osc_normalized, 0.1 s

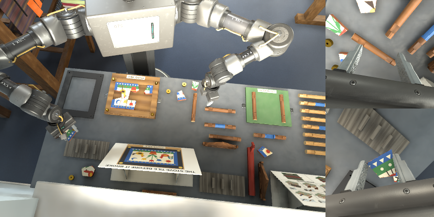R 464 -381 153, 19 3 -98, 57 -82 8, 51. L 377 315 123, 0 0 -100, 99 12 0, 67. Base. Camera 788 3 1179, -34 7 -94, 17 99 1

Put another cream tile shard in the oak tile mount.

[-0.100, 0.152, -0.001, 0.008, 0.033, 0.229, 0.25, 0.000, 0.000, 0.000, 0.000, 0.000, 0.000, -0.21, 0.000, 0.000, 0.000]
